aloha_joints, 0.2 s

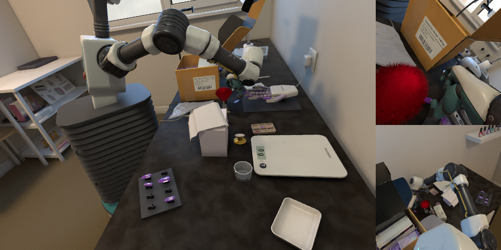R joints -32 123 78 1 62 56, 518 -382 777, 6 8 -100, 14 99 9, 35, tips 18 12 109, 15 80 110, 6 44 74, -10 40 66, -21 39 60. Torso joints 137. Base. Camera -5 -1057 1195, 31 78 -55, 87 -46 -16
[-0.551, 2.150, 1.370, 0.021, 1.085, 0.974, 0.37, 0.018, 0.012, 0.109, 0.015, 0.080, 0.110, 0.006, 0.044, 0.074, -0.010, 0.040, 0.066, -0.021, 0.039, 0.060, 0.137, 0.000, 0.000, 0.000]

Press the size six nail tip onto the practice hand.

[-0.572, 2.171, 1.348, 0.048, 1.102, 0.958, 0.39, 0.011, 0.009, 0.108, 0.016, 0.080, 0.110, 0.006, 0.044, 0.074, -0.010, 0.040, 0.067, -0.021, 0.039, 0.060, 0.137, 0.000, 0.000, 0.000]
